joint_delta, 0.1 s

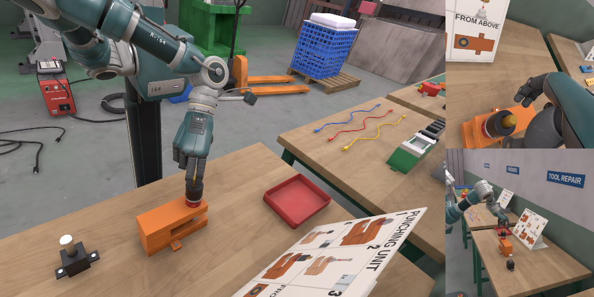R joints 135 23 -128 116 89 -80 123, 497 -84 202, -1 -2 -100, 75 -67 1, 52, tips 15 14 124, 24 81 125, 6 81 125, -10 40 66, -22 39 59. Torso joints 645. Base. Camera 832 -311 593, -60 52 -61, 57 81 14

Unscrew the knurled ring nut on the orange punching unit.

R456503503512457496534501t500499500i500500500m500499500r500500501l500500500 T499
